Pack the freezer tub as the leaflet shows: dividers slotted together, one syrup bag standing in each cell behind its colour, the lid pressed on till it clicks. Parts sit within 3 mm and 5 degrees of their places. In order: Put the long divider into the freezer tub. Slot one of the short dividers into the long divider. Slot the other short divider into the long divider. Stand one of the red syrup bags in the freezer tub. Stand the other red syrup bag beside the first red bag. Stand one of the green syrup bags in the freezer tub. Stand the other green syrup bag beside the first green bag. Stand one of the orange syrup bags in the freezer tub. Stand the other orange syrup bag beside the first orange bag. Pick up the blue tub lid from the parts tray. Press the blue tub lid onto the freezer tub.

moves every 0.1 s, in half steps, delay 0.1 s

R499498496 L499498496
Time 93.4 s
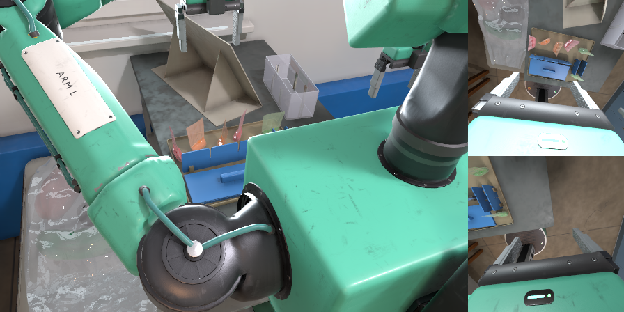C543 R601623444500600500593500536110e687581408 L491596440500600500594500535110e428556372

B499497504
B496488515
B493477530
B490467544
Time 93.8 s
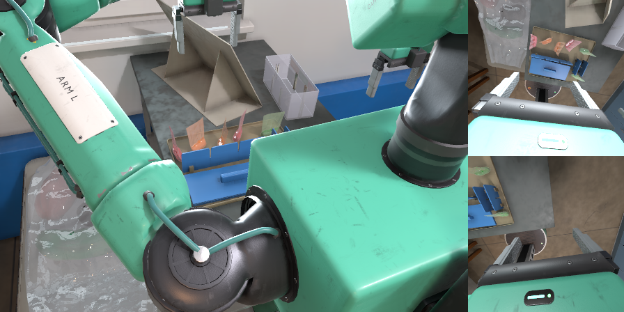C543 R600622445501600500592500539110e688582411 L489596438500600500593500538110e429556370

B488458555
B486452563
B485448568
B485447570
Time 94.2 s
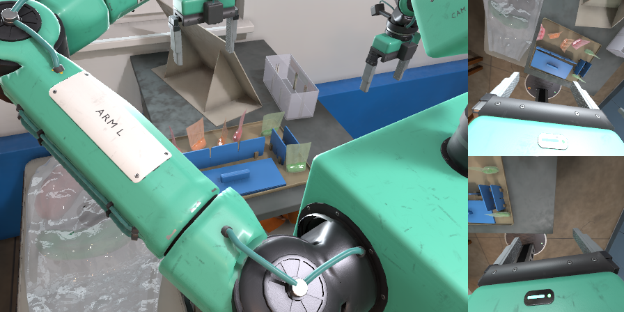C543 R596622453500600500584500554110e688582433 L489596426500600500584500554110e439556350

B486449568
R497498499 B487453563
B489460553
B491469542
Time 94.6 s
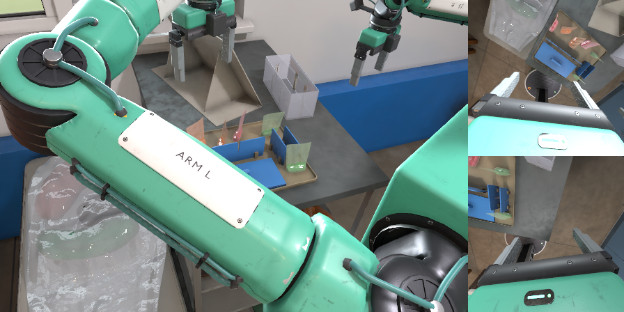C543 R589623462500600500571500570110e682581461 L489596414500600500572500569110e456556329

B493479528
B497490513
hold
hold
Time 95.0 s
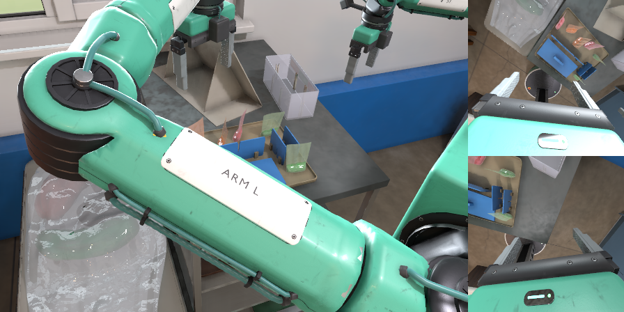C543 R586622464500600500566500575110e678581473 L490596409500600500567500574110e465556320

hold
hold
R487504494500508500460 L496498482
R468508487500516500460 L482498466
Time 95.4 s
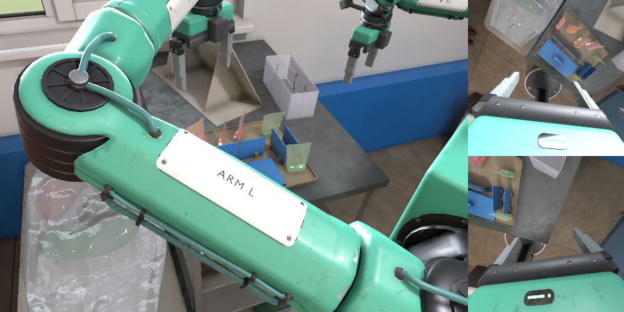C543 R585623464500600500567500574110e678581472 L490596409500600500567500574110e465556320

R453512479500526500460 L467500445
R449514479500532500460 L461500433
R447516479500536500460 L462498428
R448516481501536502472 L464496428
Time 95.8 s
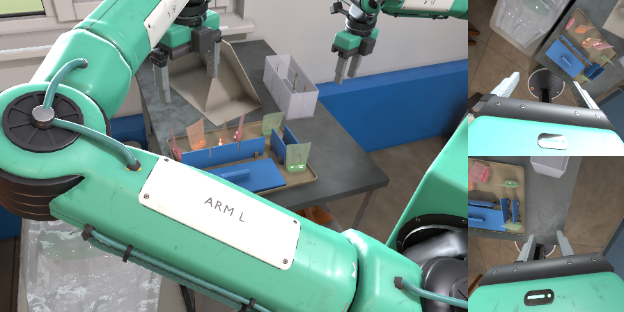C543 R575626460501600499581500559033e669580476 L482596397500600500567500574110e461558310

R450516481501534502500 L462498430e488508432
R450516481500536500500 L462498430e492506431
R447516479500536500500 L462498428
R447516479500534500500e437488508 L462498428
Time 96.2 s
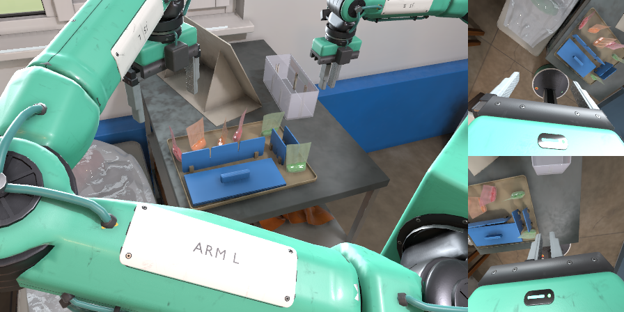C543 R563630457501600499594500534016e656578479 L474596382500600501567500574110e458560294

R448516481501536502500 L462500428
R450514481501536502500 L465498431
R450516481500534500500 L472498446
R448516481500534500500 L479498463
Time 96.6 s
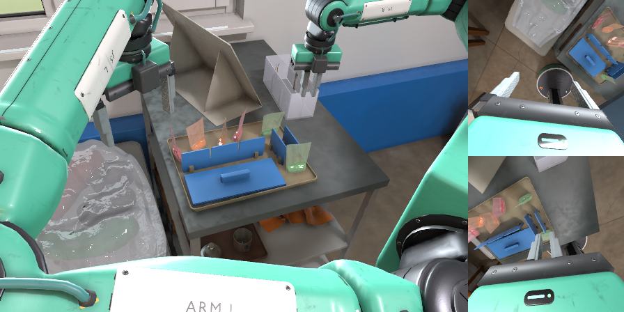C543 R551634452500600499600500507016e643576481 L465596367500600501567500574110e457564278

R448516483501536502500 L491500480
R450516483501536502500
R450516481501534502500e437496493 L502498499
R450516481501534502500
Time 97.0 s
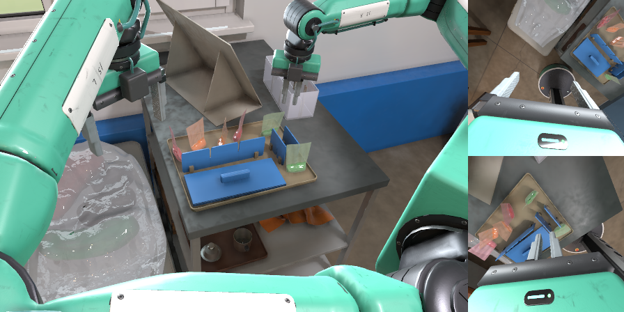C543 R539638449500600500598500480016e630576481 L463596364500600500567500574110e458565274

R450516481500536500500
R450516483500536500500
R448516483501534502500
R448516481501534502500
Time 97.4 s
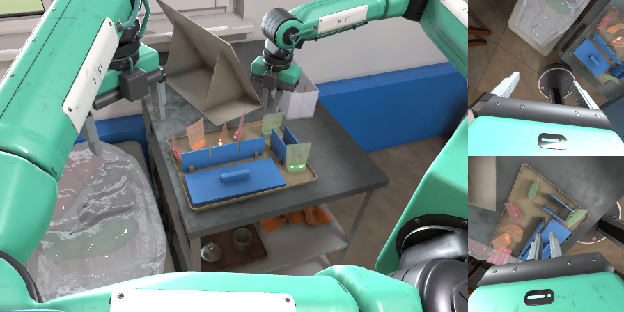C543 R527642445501600500589499454016e616576479 L463596364500600500567500574110e458565274

R450516481500536500500
R450516481500536500500
R450516483501534502500
R450516483501534502500e444504478
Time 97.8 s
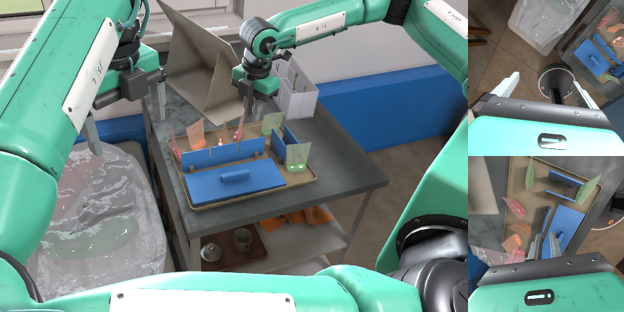C543 R515646441501600500573499431016e604578476 L463596364500600500567500574110e458565274

R450516483501536502500
R450516483500536500500
R450516483500534500500
R450516483501532502500
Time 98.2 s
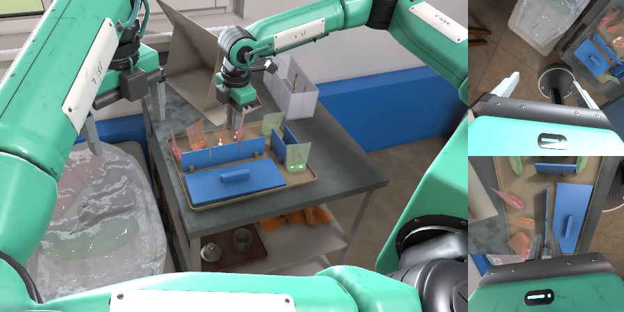C543 R504650437501600500551499414016e592579471 L463596364500600500567500574110e458565274

R457514485501526502500
R468510487501518502500
R483504493501510502500
hold
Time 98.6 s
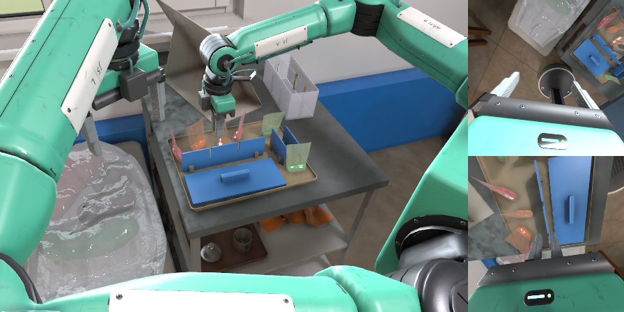C543 R494654434500600500535500406016e582581465 L462596364500600500567500574110e458565274

R502498499500500500500
hold
hold
hold
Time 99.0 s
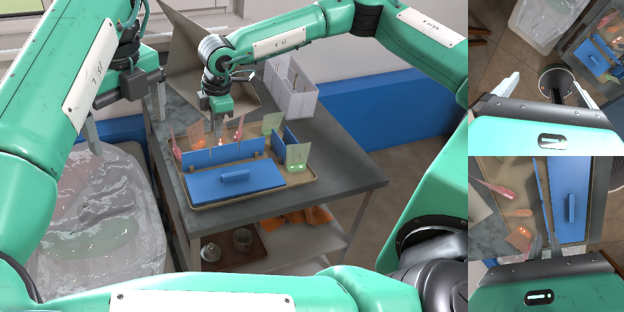C543 R494654434500600500535500406016e582581465 L463596364500600500567500574110e458565274

R504498501
L506496498
hold
hold
hold
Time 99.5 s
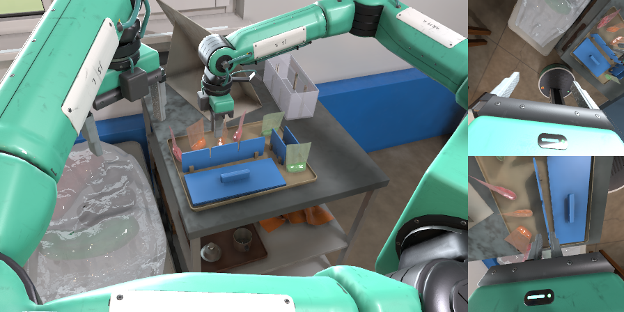C543 R494653434500600500535500406016e582581465 L463596363500600500567500574110e458565273

R511498501
R520500504 L504498501
R527506506
R529516505501498502500
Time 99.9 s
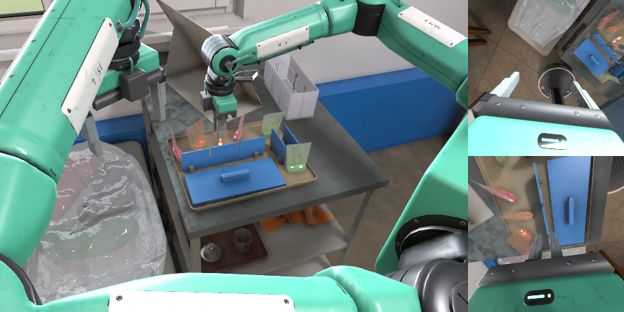C543 R497654434500600500535500406016e583581466 L463596363500600500567500574110e458565273

R521536501
R511554501
R504560501
R504556501
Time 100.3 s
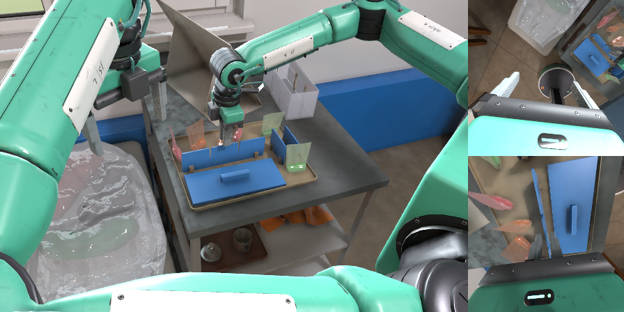C543 R500663435500600500535500406016e586585468 L463596363500600500567500574110e458565274

R504538501500500500500e492516496
R502520499
R502506499
hold
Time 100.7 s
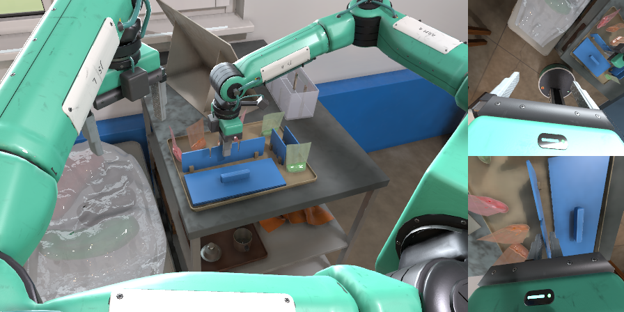C543 R500671435500600500535500406016e585589468 L463596363500600500567500574110e458565273

hold
R502498499500500500484
hold
hold
hold
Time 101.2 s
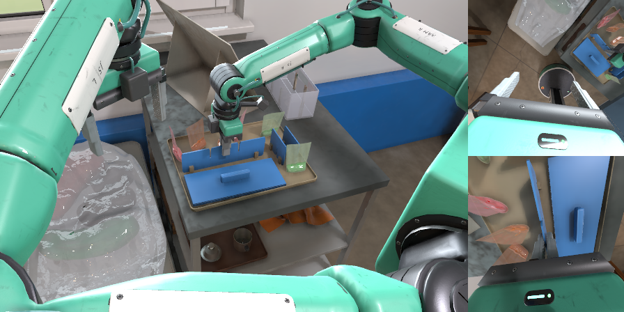C543 R500671435500600500535500406002e585589468 L463596363500600500567500574110e458565273

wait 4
R504496501
hold
R504496499
hold
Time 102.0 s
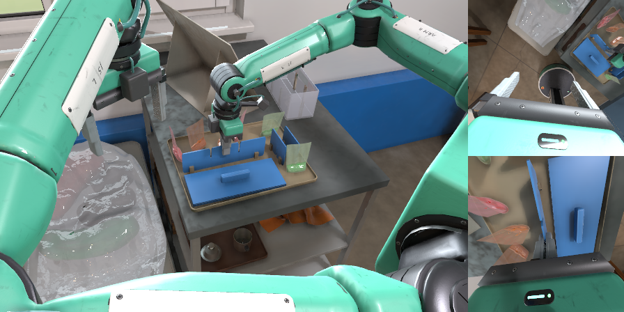C543 R500671435500600500535500406002e585589468 L463596364500600500567500574110e458565273

hold
R502478499
R502454499
R504430501500496500500
R508414506500490500500
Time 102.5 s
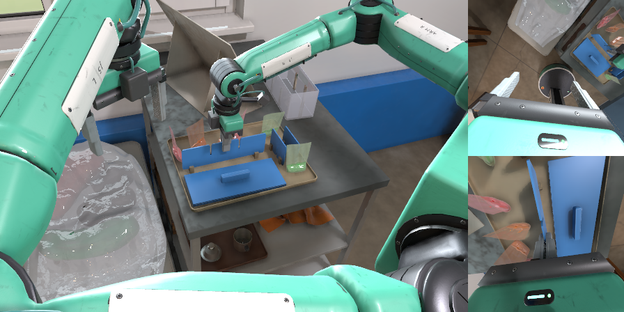C543 R500666435500600500535500406002e586586468 L463596364500600500567500574110e458565273

R511408515500478500500
R519412525500470500500
R530422539500466500500
R538434551500464500500
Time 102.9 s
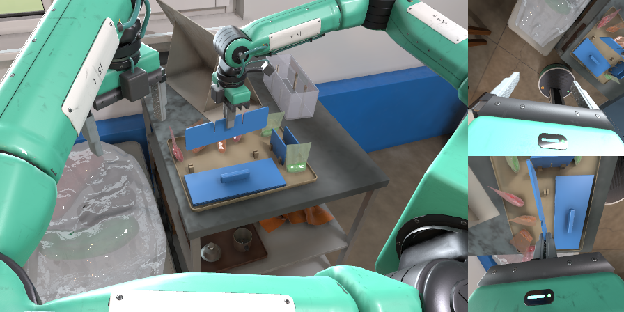C543 R503647438500600501549501413002e591577470 L463596363500600500567500574110e458565273

R543450562499464498500
R548462570499466498500
R552474576500466500500e559494521
R552482576500464500500
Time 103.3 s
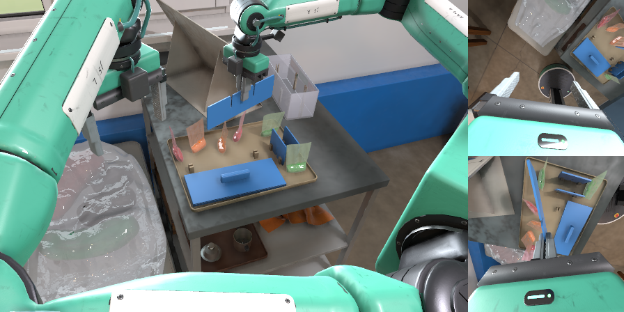C543 R512636451500600500571500430002e603574475 L463596363500600500567500574110e458565273

R553488573500464500500
R554494575500466500500
R553498577502466499500
R552500576502464499500
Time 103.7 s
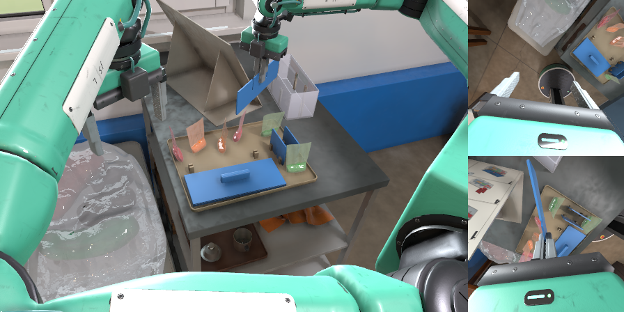C543 R523633468499600500588500452002e618575479 L463596364500600500567500574110e458565273

R552502576500464500500
R552504576500466500500e542506505
R554506575502466499500
R553506573502464499500
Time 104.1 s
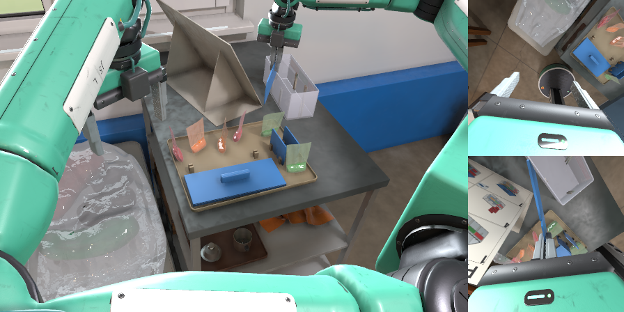C543 R534634486499600500597500477002e629577481 L463596364500600500567500574110e458565273

R551510574500464500500
R552512576500464500500
R551514574502464499500
R550514570502466499500
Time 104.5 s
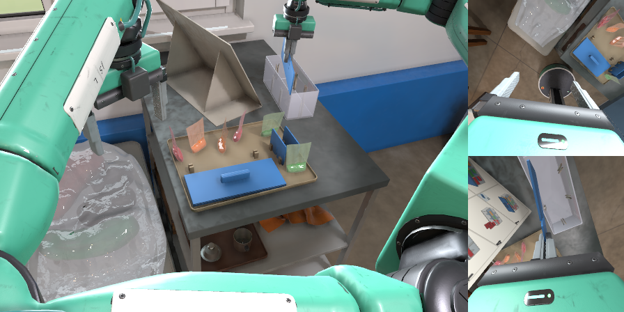C543 R546636503499600499600501505002e639580481 L463596364500600500567500574110e458565274

R541510556500474500500 L501498497
R528506539500482500500
R515502520
R506498504502498499500
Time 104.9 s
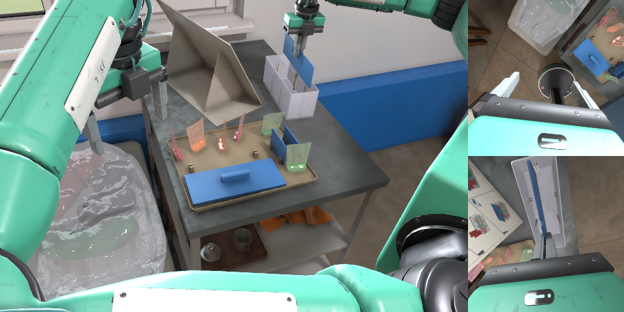C543 R554639516499600499597501526002e643583481 L463595364500600500567500574110e458565274

hold
hold
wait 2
R499498496
hold
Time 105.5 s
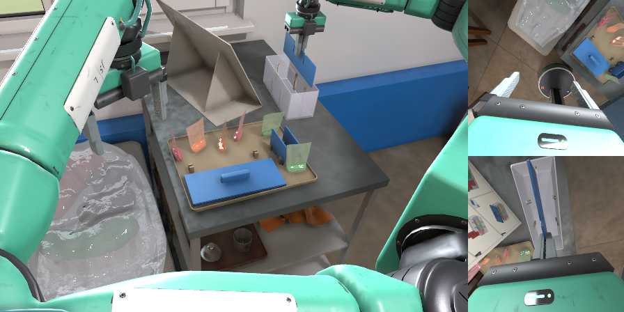C543 R555639517500600500596500527002e643583481 L463596364500600500567500574110e458565274

hold
hold
R496498508
R493498517e475496502
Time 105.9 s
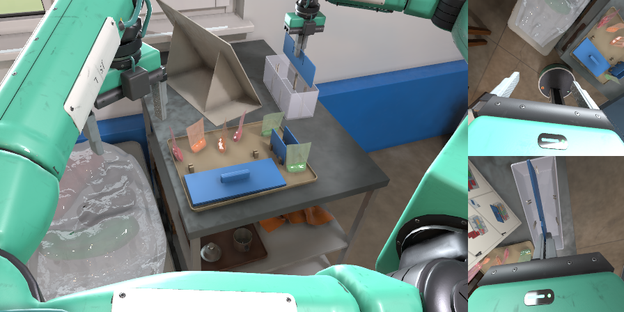C543 R555639517500600500596500527002e643583481 L463595364500600500567500574110e458565274

R488502523e471498501
R488510523e467504502
R494532515e477512501
R499548504
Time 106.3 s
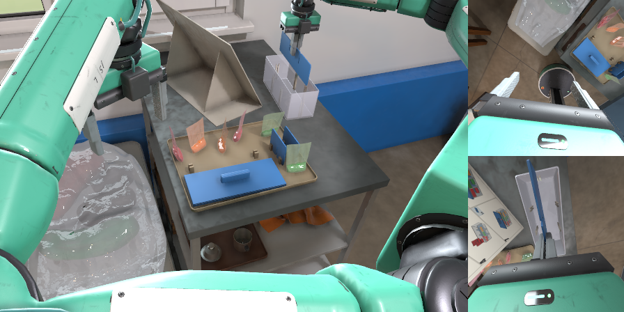C543 R552642522500600500596500526002e639583482 L463596364500600500567500574110e458565274

R503560501
R502566499
R501570497
R501570497
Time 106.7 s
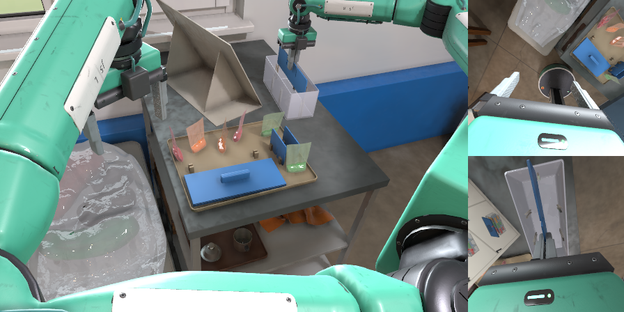C543 R552656522500600500596500527002e637588482 L463595364500600500567500574110e458565274

R501562497
R501550497
R501532497
R501518497500500500512
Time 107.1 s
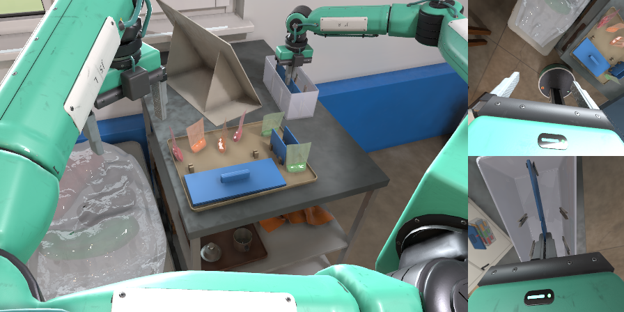C543 R552670522500600500596500526002e636594482 L463596364500600500567500574110e458565274

hold
R501500497
hold
hold
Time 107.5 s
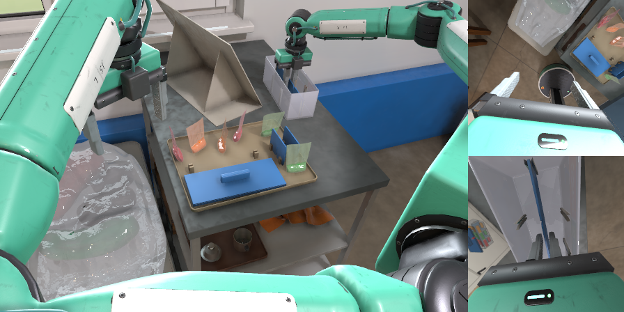C543 R552671522500600500596500526014e636595482 L463596364500600500567500574110e458565274

hold
R502480499
R501458497
R501430496
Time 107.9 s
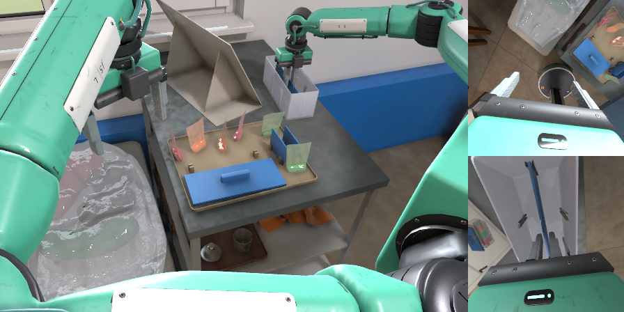C543 R552667522500600500596500527014e636593482 L463596364500600500567500574110e458565274

R499414490e504462499
R496420461
R495438432500498500500
R493464414500496500500
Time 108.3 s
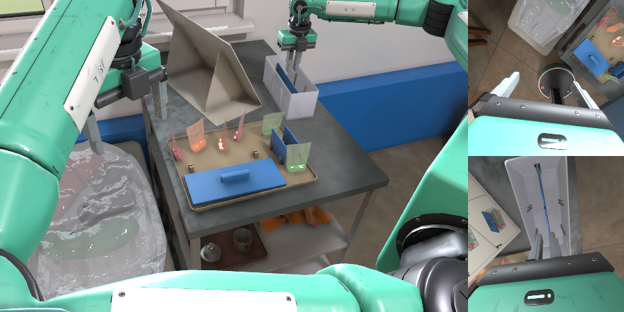C543 R551651514500600500596500527014e640586482 L463596364500600500567500574110e458565274

R492486404500496500503
R490498398
R492504397498496501500
R492508399498496501500
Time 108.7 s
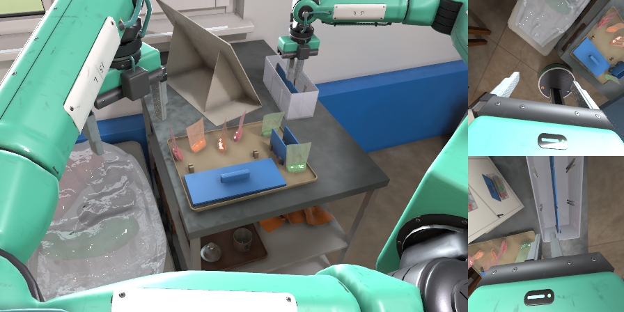C543 R549649496499600501596500529017e643585482 L463596364500600500567500574110e458565274

R492508399499496498500e485496501
R490506398499496498500e479492501
R490506400498496501500e479496501
R493506401498496501500
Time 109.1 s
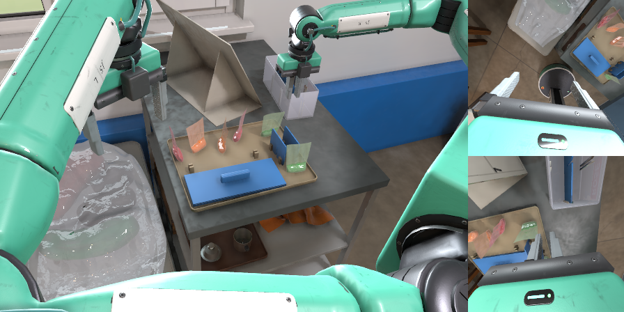C543 R547651474500600501595500532017e641584482 L463596364500600500567500574110e458565274

R492506406498496501500
R495504426500496500500
R496502451
R498500475
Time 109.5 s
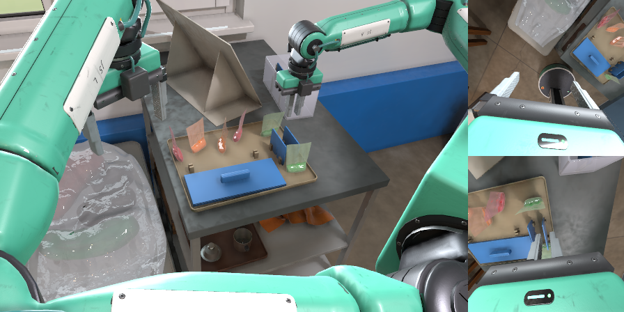C543 R546653456500600501594500535017e636584482 L463596364500600500567500574110e458565274

R501500491
hold
hold
hold
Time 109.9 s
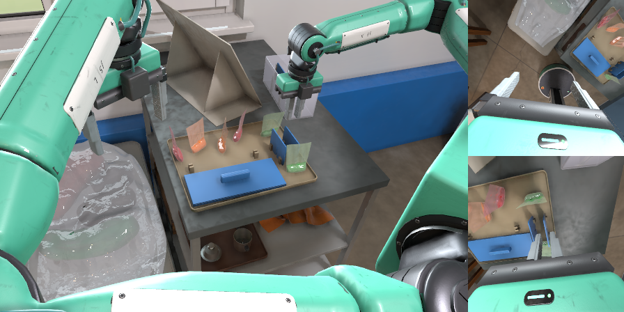C543 R546653454500600500594500535017e635584482 L463596364500600500567500574110e458565274

hold
hold
R503500501
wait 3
R498508501
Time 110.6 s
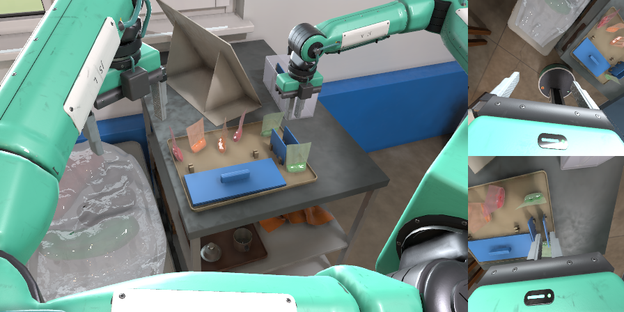C543 R546653454500600500594500535017e635585482 L463596364500600500567500574110e458565274

R496522501498498501500
R498542501
R502556499
R503558497
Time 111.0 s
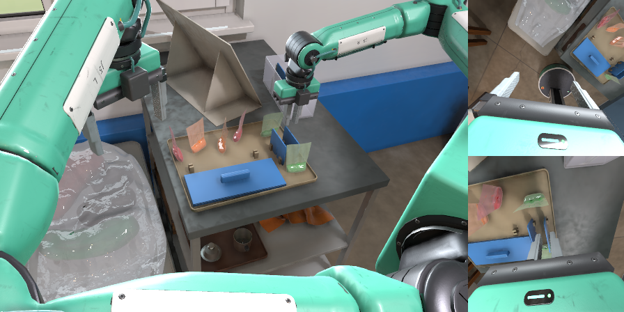C543 R545662454500600499593500536017e634589482 L463596364500600500567500574110e458565274

R502550499e487520500
R500534500e487510498
R502520499
R502506499
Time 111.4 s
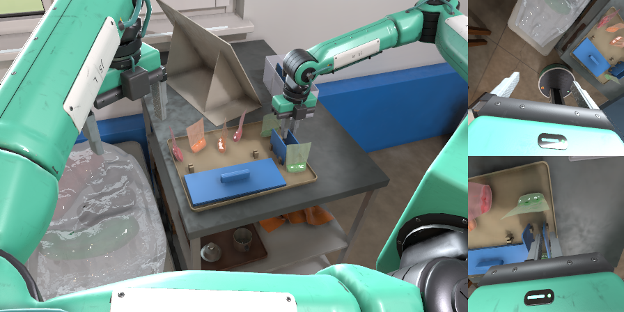C543 R545670454500600499593500536017e632591482 L463596364500600500567500574110e458565274

hold
R501498497500500500483
hold
hold
